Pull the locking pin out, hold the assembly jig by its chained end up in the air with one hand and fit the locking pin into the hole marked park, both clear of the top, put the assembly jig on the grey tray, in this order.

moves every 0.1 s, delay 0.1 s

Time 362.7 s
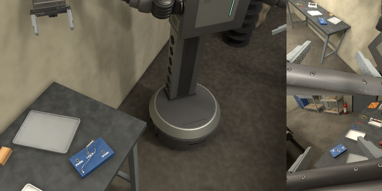C551 R422650444523538410403499475110e433661550 L637680461407531481479496598110e730694520

hold
R500502497
R499505491
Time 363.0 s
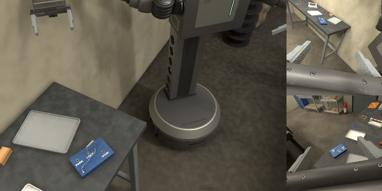C551 R422650444523538410403499475110e433661550 L637680461407531481479496598110e730694520

R498510480500501500500
R496517467501502500500
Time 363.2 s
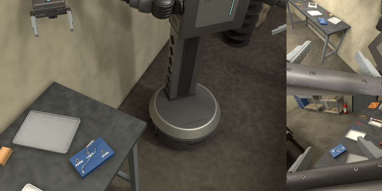C551 R422651442523538410403499475110e432662549 L637680461407531481479496598110e730694520

R497523458501503500500
R497528453501504500500
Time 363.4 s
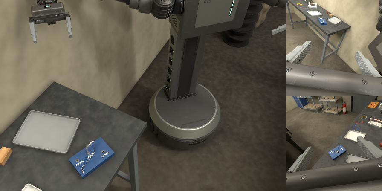C551 R421655435521539410403500477110e432662545 L637680461407531481478496598110e730694520

R499530452501505500500
R500532452502506499500
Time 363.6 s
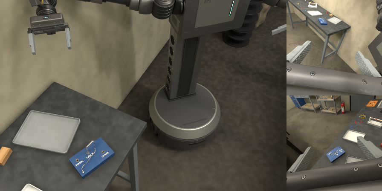C551 R420660426519540410402500479110e431664539 L637680461407531481478496598110e730694520

R502534453502508499500
R505536455502509500500
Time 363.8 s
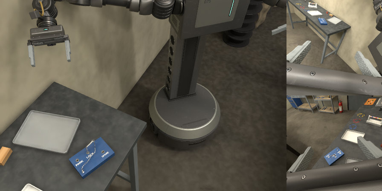C551 R420667417516541410401501483110e430666533 L637680461407531481479496598110e730694520

R508538458503510500500
R510540460503511499500
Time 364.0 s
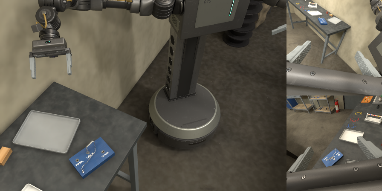C551 R421674408511542410401501489110e430668527 L637680461407531481479496598110e730694520

R512542463504513499500
R515544466504514499500
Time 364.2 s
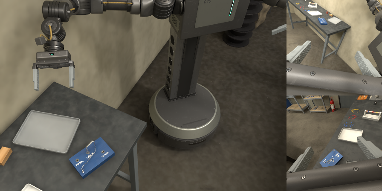C551 R423682401505544410400503496110e430670522 L637680461407531481479496598110e730694520

R517546470504516499500
R520546474504517499500
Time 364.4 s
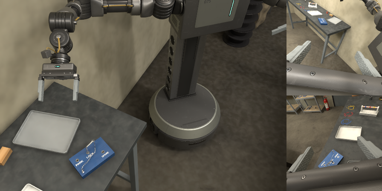C551 R425690394497547412400503505110e430672517 L637680461407531481478496598110e730694520

R523547479505517499500
R525547483506518499500
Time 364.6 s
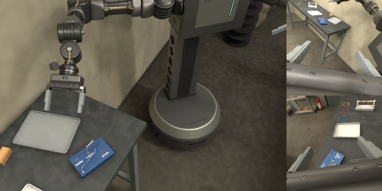C551 R429699389487549414402504517110e431673512 L637680461407531481478496598110e730694520

R526547487506519499500
R528547490506520499500
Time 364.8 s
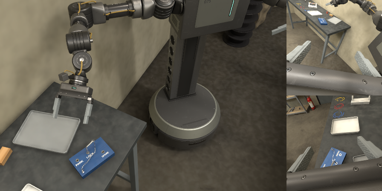C551 R434708386478553418404504528110e433676505 L637680461407531481478496598110e730694520

R529546494506519499500
R530544497506519499500
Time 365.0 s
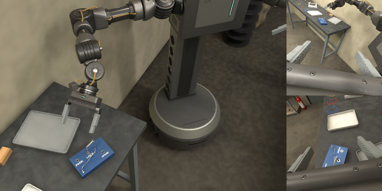C551 R439717384468556424409504541110e435679497 L637680461407531481478496598110e730694520

R529542500506519499500e527519452
R528540502506519498500e532516451
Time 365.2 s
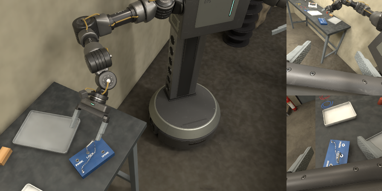C551 R444725384460559430414503552110e439683489 L637680461407531481478496598110e730694520

R524532503505516499500e531514458
R517522503504511500500
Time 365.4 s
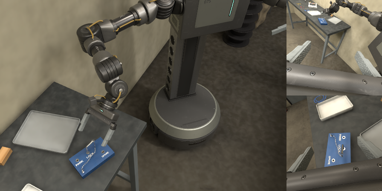C551 R450733384453562438421502562110e444687480 L637680461407531481478496598110e730694520

R510512503503507500500
hold
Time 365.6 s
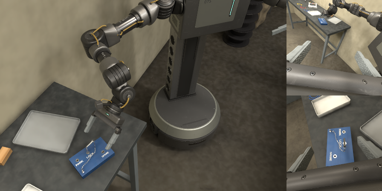C551 R453737384449563442425500567110e449689473 L638680461407531481479496598110e730694520

hold
hold
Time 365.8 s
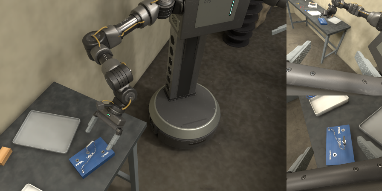C551 R453737385448564444427500568110e451690471 L637680461407531481479496598110e730694520

R500500500
R500501500
R498506499500501499500
R495513497501503499500
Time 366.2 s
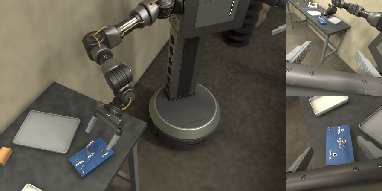C551 R453737385448564444427500568110e451690471 L637680461407531481479496598110e730694520

R492524494502505499500
R490532492502507499500
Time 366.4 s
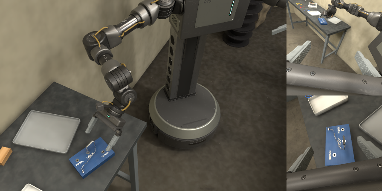C551 R453739384447565445428500569110e452691471 L637680461407531481479496598110e730694520

R488537491501507499500
R488535491501506499500
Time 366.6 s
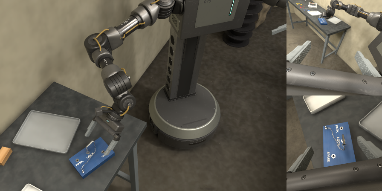C551 R451745383446566448431500572110e453693469 L637680461407531481478496598110e730694520

R488531491
R490526492500501499500
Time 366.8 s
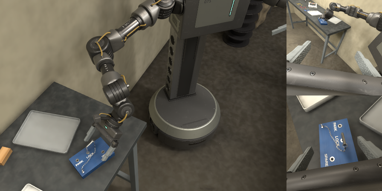C551 R448752381444567451434500575110e455695468 L637680461407531481478496598110e730694520

R492521494
R494514495
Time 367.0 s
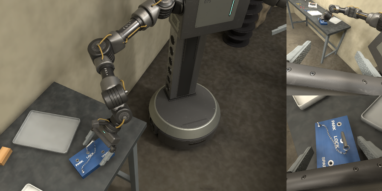C551 R446758379443567452435499576110e456697467 L637680461407531481478496598110e730694520

R497507497
hold
